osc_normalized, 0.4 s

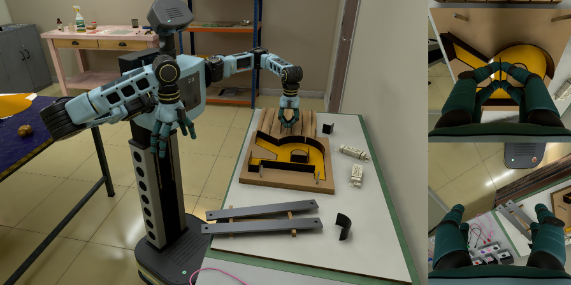R 337 -269 326, 0 0 -100, 0 100 0, 112, tips 19 -66 131, 19 66 131, -19 66 131, -19 -66 131. L 399 346 156, 0 1 -100, 91 42 0, 0, tips 19 8 130, 19 -6 130, -19 -5 131, -19 8 130. Base. Camera 957 -815 794, -56 66 -50, 77 63 -3

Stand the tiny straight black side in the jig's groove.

[0.000, -0.003, -0.001, 0.000, 0.000, 0.000, -1.00, 0.000, 0.000, 0.000, 0.000, 0.000, 0.000, 0.000, 0.000, 0.000, 0.000, 0.000, 0.000, 0.117, -0.444, -0.149, 0.000, 0.000, 0.000, 1.00, 0.000, 0.000, 0.000, 0.000, 0.000, 0.000, 0.000, 0.000, 0.000, 0.000, 0.000, 0.000, 0.000, 0.000, 0.000]
